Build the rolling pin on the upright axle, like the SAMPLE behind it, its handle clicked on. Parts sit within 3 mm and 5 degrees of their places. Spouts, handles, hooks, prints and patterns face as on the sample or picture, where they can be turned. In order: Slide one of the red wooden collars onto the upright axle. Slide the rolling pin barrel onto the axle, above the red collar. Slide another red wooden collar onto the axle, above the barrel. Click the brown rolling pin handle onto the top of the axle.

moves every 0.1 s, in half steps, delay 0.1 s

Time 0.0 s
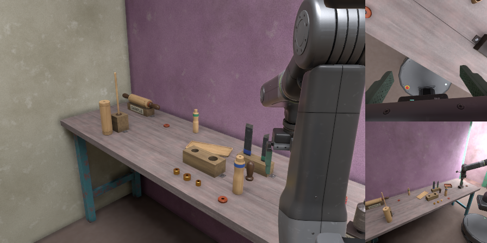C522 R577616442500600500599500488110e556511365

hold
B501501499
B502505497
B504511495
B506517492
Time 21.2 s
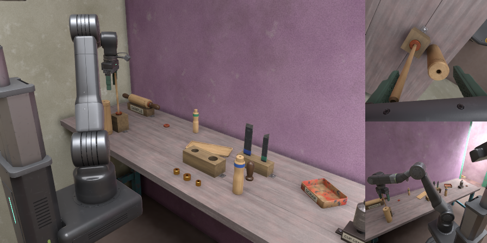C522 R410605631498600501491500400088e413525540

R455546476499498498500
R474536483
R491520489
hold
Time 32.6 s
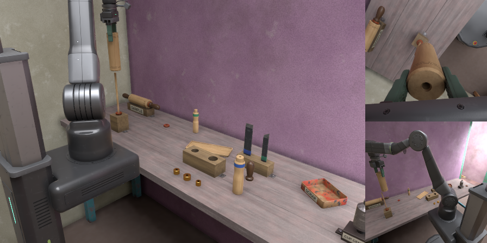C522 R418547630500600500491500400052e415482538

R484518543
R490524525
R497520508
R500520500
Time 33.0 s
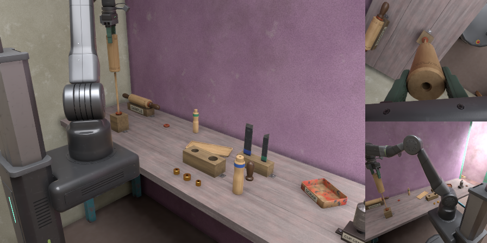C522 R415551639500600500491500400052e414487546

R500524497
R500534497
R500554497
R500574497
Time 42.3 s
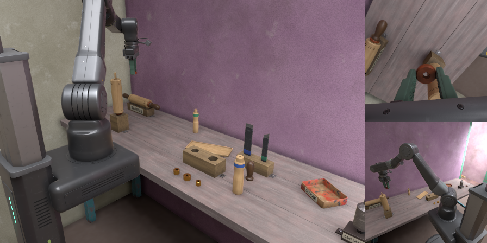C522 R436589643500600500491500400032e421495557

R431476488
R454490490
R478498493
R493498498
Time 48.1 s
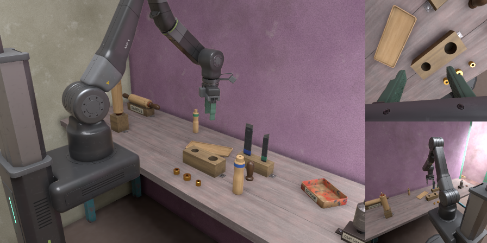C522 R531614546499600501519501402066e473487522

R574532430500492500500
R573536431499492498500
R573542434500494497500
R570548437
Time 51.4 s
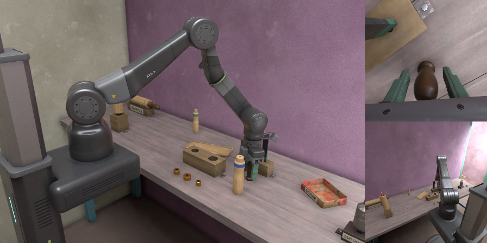C522 R567662514500600501526501403054e515526514

R498498501500500500460
hold
hold
R497498500499500498465
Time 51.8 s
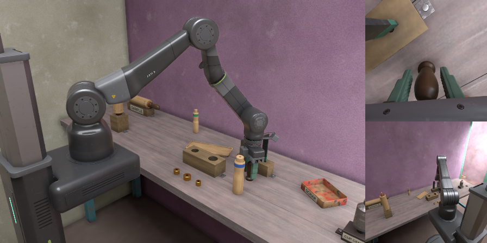C522 R567662514500600501526501403035e515526515

hold
hold
hold
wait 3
R488476508
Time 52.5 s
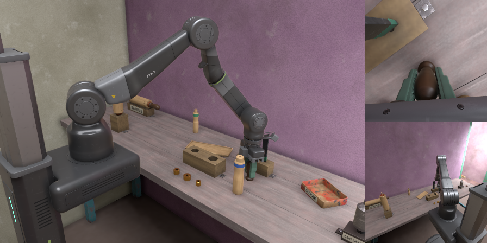C522 R567662514500600500526500403029e515526515

R476450518
R461426531500500500500
R449418539
R444416546
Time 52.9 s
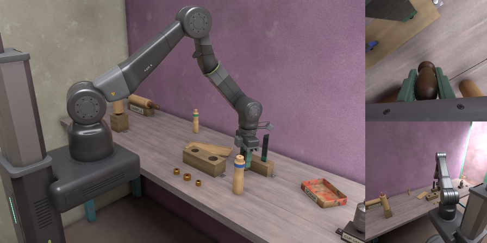C522 R562653518500600500526500403029e509518516

R440420550
R434424552
R431428555
R429432556
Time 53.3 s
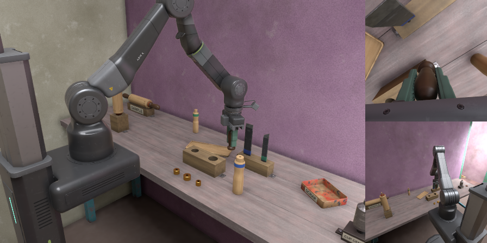C522 R547634530500600500526500403029e494502520

R428436557
R426440559
R425442560
R425444563
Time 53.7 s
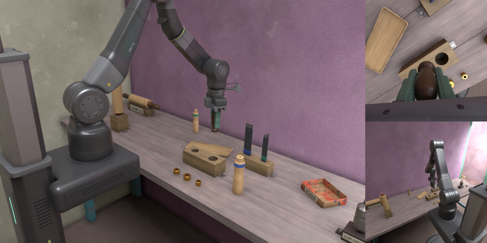C522 R534622541500600500526500403029e478491523

R423448564
R422450563
R422452563
R422452563
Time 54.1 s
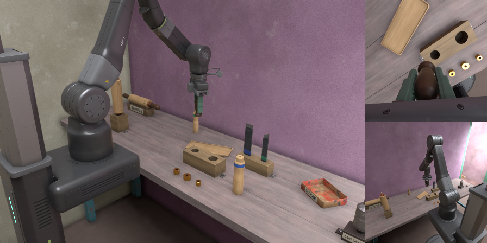C522 R515609557500600500526500403029e463483524

R422454563
R420454564
R420456564
R420456564
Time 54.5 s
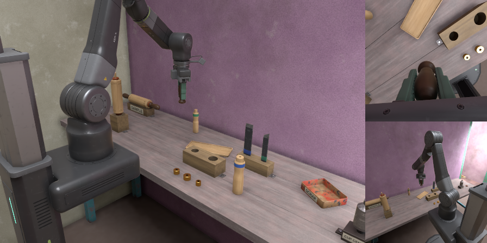C522 R498599571500600500526500403029e449479524

R420458564
R419460565
R419464565
R420466567
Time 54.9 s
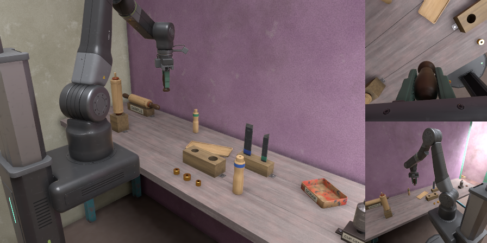C522 R480590586500600500526500403029e439477524

R419468565
R417470566
R417472566
R417476566
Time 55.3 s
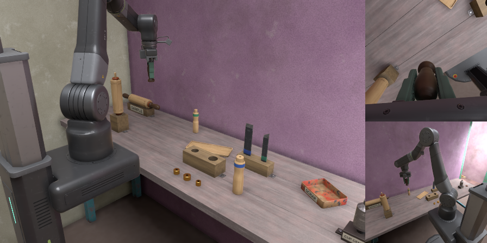C522 R465584599500600500526500403029e432477527

R417478566
R416480568
R416484568
R416488568
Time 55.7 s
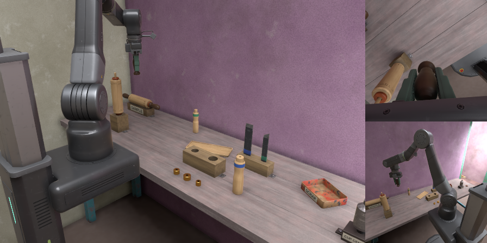C522 R444579616500600500526500403029e426479534

R416492568
R419494565
R426496559
R446498544
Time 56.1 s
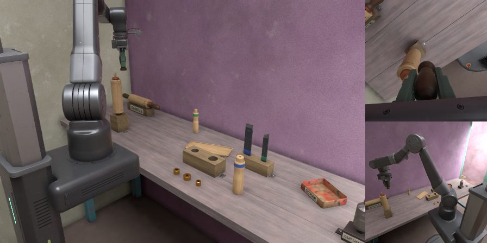C522 R426578631500600500526500403029e419485544

R464500529
R484498512
R496498501
R500498497
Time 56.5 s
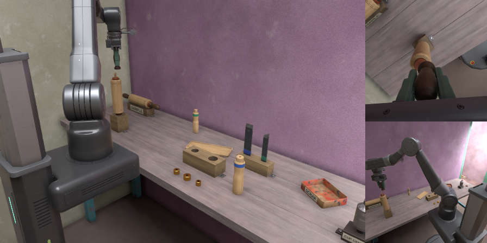C522 R419578637500600500526500403029e415489549

hold
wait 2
R503498495
hold
R503498495
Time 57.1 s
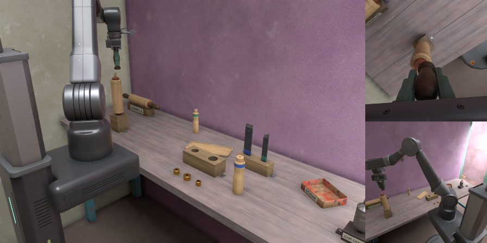C522 R419578637500600500526500404029e415489549

hold
R500498497
hold
R491502502
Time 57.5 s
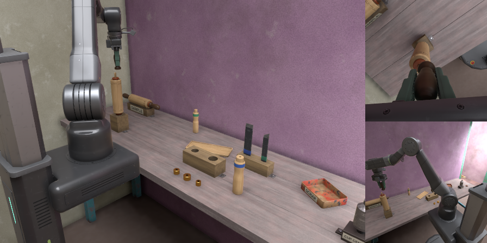C522 R419578636500600500526500403029e415489549

R476508513
R472516516
R482522510
R496524501
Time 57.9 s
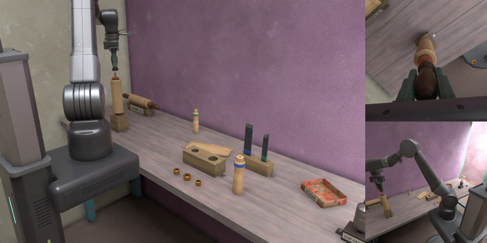C522 R415581639500600500526500404029e413491551

R500520497
R500520497
R500520497
R499520496
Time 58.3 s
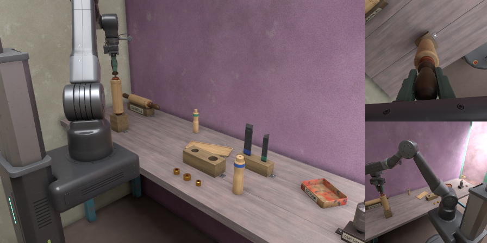C522 R415586639500600500526500403029e413492553

R500520494
R500518497
R500516497
R502524496
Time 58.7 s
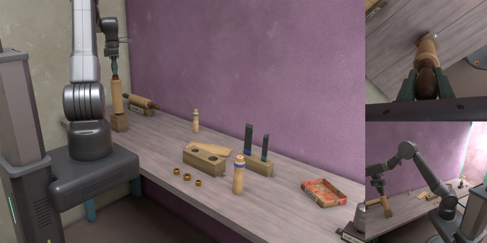C522 R415589639500600501526501404029e412493554

R502532496
R502536496
hold
hold
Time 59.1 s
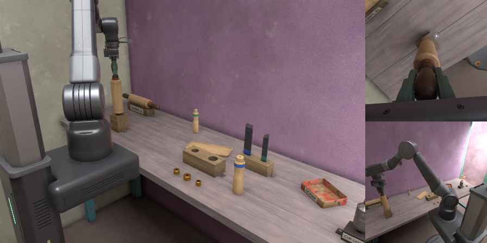C522 R415590639500600502526502404029e412493554

R500524497
R500512497
R502500496
R502490496
R502488496
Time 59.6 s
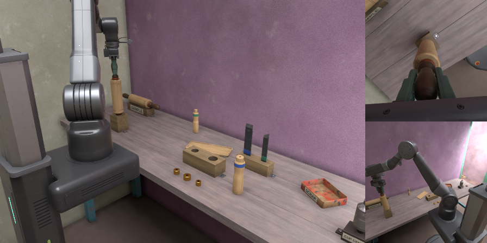C522 R415590639500600501526501404029e412493554

hold
hold
hold
hold
R500500494
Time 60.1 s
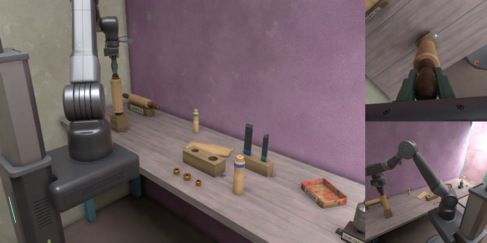C522 R415589640500600501526501403029e412493554

R500506494497500500540
R499504496497500500540
R500500497497500500540
R500500494497500500540
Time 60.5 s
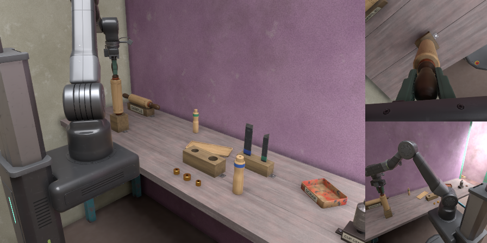C522 R415590639499600501526501403029e412493554

R500498494497500500540
R500498497499500498538
R500498497500500500500
R500500497
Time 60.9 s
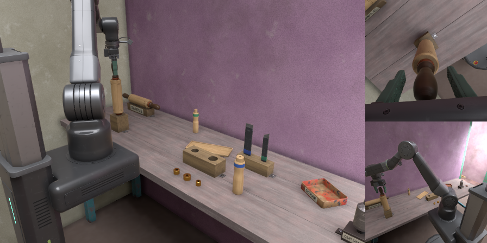C522 R415590639500600500526500403069e412493554

hold
hold
R500494497
R500476497
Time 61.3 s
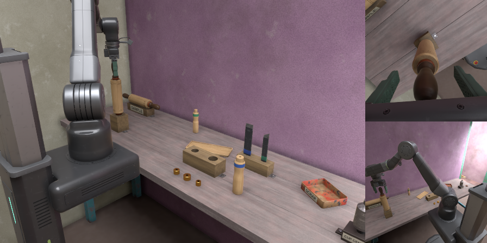C522 R415590639500600500526500403090e412493554

R500452497
R500428497
R500414494
R500412479
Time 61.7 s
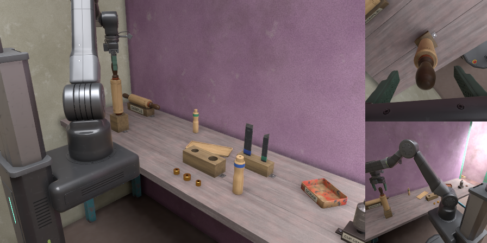C522 R415581639500600500526500403090e413491552

R500422457
R498444430
R498468412
R498480409
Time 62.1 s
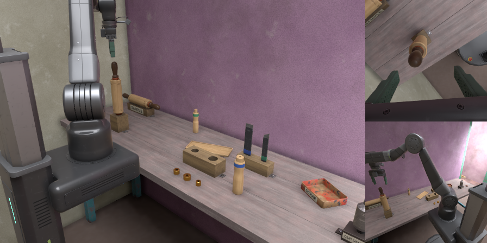C522 R415565633500600500526500403090e414484541

R499484419
R500488439
R500492460
R501496480
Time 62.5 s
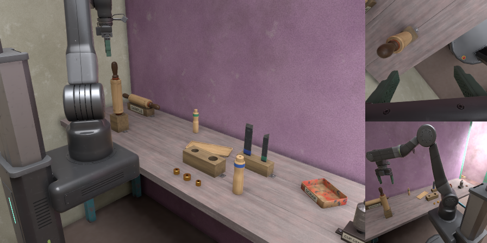C522 R414561614500600500526500404090e416476525

hold
hold
hold
hold
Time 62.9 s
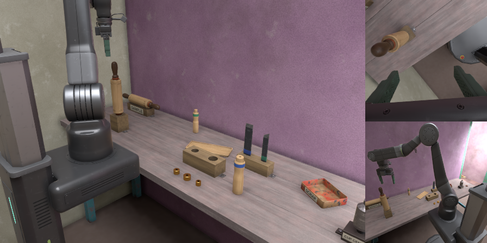C522 R414561612500600500526500403090e416475523

R500498497
hold
hold
hold
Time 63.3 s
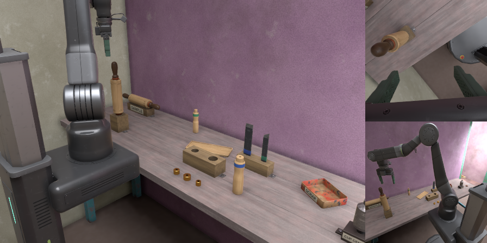C522 R414561612500600500526500403090e416475523

hold
hold
hold
hold
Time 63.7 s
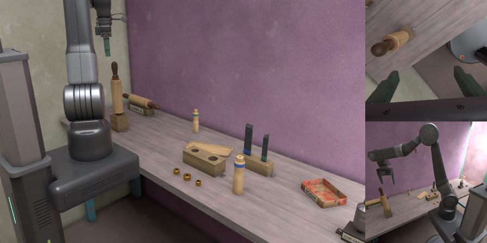C522 R414561612500600500526500403090e416475523

done
